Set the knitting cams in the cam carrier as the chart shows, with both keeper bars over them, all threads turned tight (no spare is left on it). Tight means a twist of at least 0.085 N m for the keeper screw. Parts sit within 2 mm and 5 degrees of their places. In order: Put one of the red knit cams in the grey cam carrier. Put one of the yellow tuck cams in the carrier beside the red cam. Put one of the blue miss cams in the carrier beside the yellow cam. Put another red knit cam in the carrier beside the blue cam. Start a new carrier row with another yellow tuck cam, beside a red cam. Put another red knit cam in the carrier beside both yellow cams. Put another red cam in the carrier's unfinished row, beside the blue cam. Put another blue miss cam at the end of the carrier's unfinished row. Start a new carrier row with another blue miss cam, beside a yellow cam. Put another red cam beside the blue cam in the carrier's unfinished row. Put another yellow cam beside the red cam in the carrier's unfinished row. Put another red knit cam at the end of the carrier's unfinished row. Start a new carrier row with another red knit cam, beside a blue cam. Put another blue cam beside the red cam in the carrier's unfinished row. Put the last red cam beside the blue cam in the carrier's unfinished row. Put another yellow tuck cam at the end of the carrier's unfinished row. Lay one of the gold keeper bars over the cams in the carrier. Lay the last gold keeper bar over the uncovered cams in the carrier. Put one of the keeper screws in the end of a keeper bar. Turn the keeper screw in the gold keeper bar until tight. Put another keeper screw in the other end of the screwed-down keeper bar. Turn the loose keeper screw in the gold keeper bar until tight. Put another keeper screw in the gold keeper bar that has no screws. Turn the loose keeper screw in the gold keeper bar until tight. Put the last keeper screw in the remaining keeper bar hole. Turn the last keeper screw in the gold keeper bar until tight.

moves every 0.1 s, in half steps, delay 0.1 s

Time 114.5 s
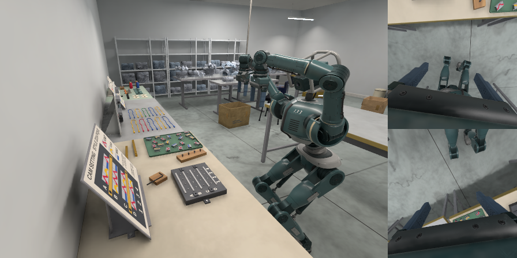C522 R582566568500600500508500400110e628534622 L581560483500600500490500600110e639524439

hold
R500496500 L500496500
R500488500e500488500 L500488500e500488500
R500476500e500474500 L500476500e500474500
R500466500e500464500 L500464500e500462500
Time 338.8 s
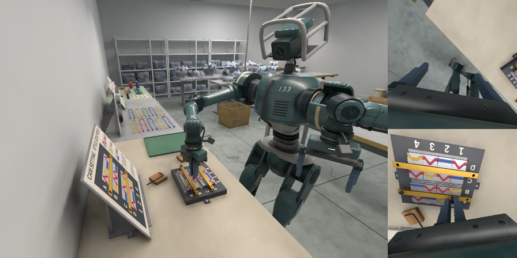C522 R501621414501600501573500431009e502563491 L593586360499600500420500560110e666545347

R504504449499438502500
R503508465499458502500
R501512484498480499500
R502512494498494499500
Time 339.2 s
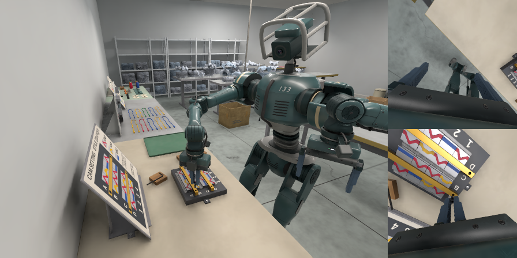C522 R502622404500600501594500465009e507562479 L593586360499600500420500560110e666545347

R500510500
hold
hold
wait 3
R501502503
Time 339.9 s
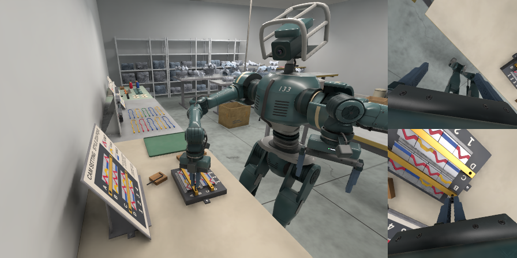C522 R502623404500600500594500466009e508563478 L593586360499600500420500560110e666545347

R503504503
R502508501
R500512500
R500512500
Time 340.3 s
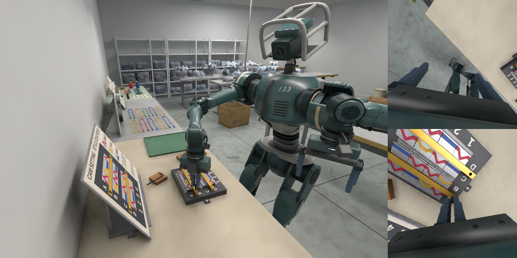C522 R503625404500600500594500466009e508563478 L593586360499600500420500560110e666545347

R500512500
R500512500
R500510500
R500508500
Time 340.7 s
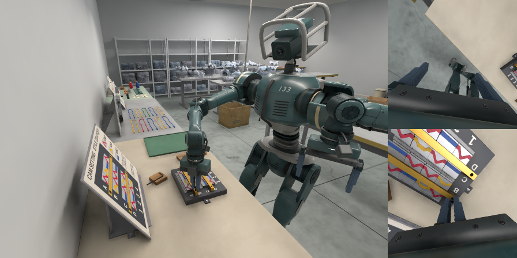C522 R503627404500600500594500466009e508564478 L593586360499600500420500560110e666545347

R500508500
R500508500
R500506500
R500506500
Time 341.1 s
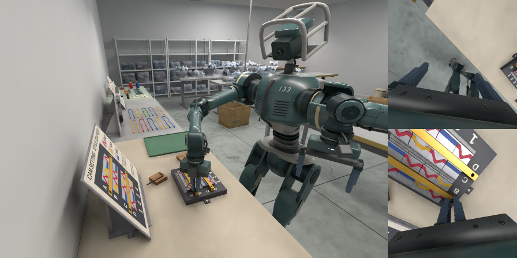C522 R503629404500600500594500466009e508565478 L593586360499600500420500560110e666545347

R500508500
R500500500
hold
hold
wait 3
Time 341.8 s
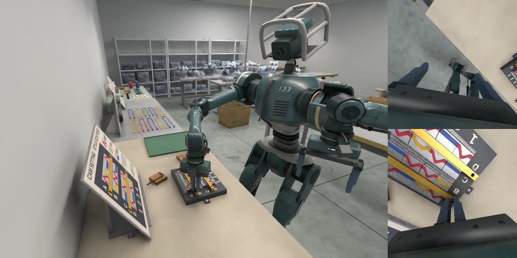C522 R503629404500600500594500466009e508565478 L593586360499600500420500560110e666545347

R500498500
R500496500
hold
hold
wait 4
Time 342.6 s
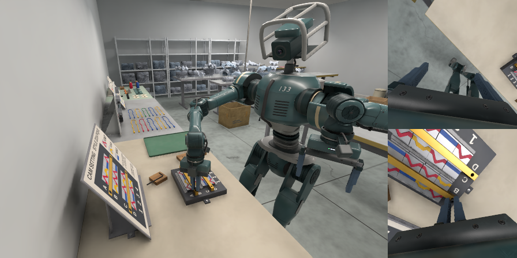C522 R503628404500600500594500466009e508565478 L593586360499600500420500560110e666545347

hold
R502502501
R501502503
R501504503
R501506503
R500500500
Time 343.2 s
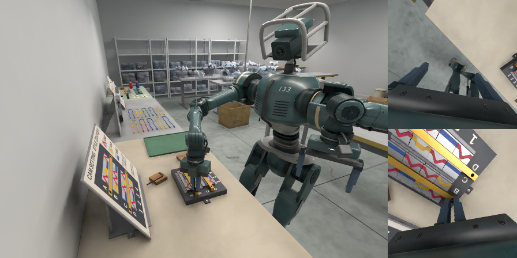C522 R503628404500600500594500466009e508565479 L593586360499600500420500560110e666545347

hold
R502498501
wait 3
R501498503
R501496503
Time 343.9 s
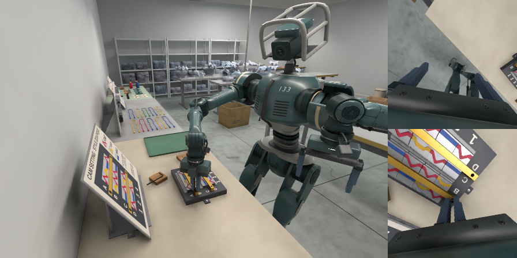C522 R503628404500600500594500466009e508565478 L593586360499600500420500560110e666545347

hold
hold
hold
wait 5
R499504497
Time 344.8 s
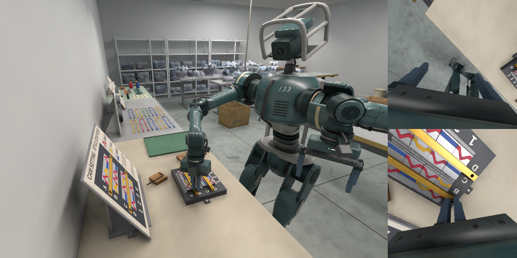C522 R503628404500600500594500466009e508565479 L593586360499600500420500560110e666545347

R499506496
R499506497
R501506498
R500500500
hold
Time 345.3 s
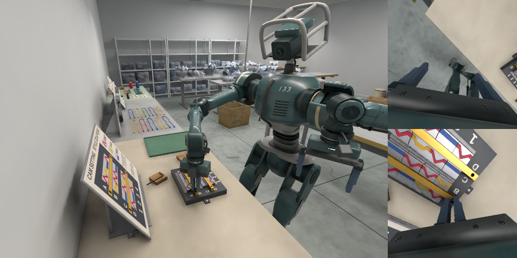C522 R503629404500600500594500466009e509565478 L593586360499600500420500560110e666545347

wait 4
R501498498
R501496498
hold
hold
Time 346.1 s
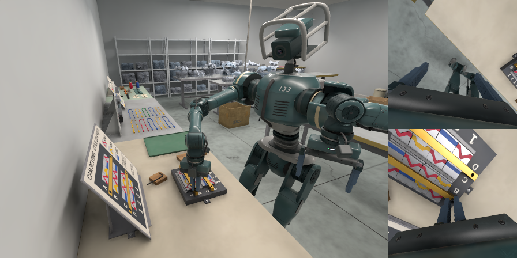C522 R503628404500600500594500466009e509565478 L593586360499600500420500560110e666545347

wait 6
R503502499
hold
R503506499
R503508499
R503508499
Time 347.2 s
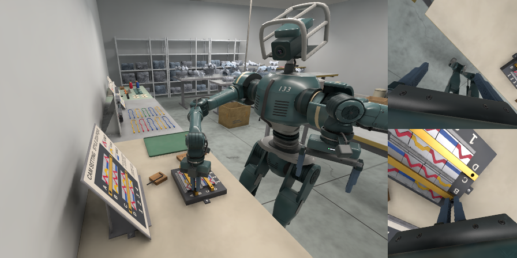C522 R503629404500600500594500466009e509565478 L593586360499600500420500560110e666545347

R500500500
hold
R501500498
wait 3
R503498499
R503496499
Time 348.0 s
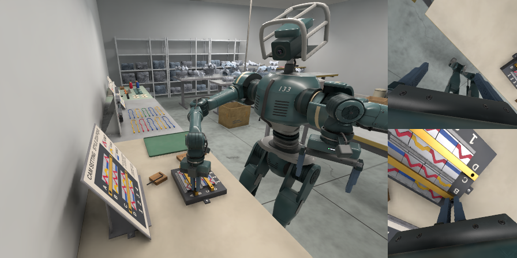C522 R503629404500600500594500466009e509565478 L593586360499600500420500560110e666545347

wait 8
R500500500
R500502500
R500506500
R500508500
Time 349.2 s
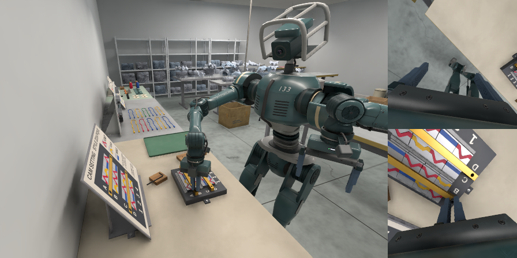C522 R503629404500600500594500466009e508565478 L593586360499600500420500560110e666545347

R500508500
R500500500
hold
hold
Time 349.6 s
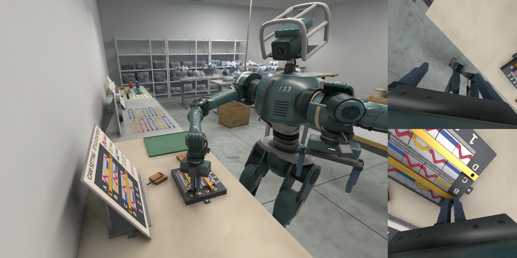C522 R503629404500600500594500466009e508565478 L593586360499600500420500560110e666545347

hold
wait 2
R500500500500522500500
R500500500500548500500
R500500500501578498500
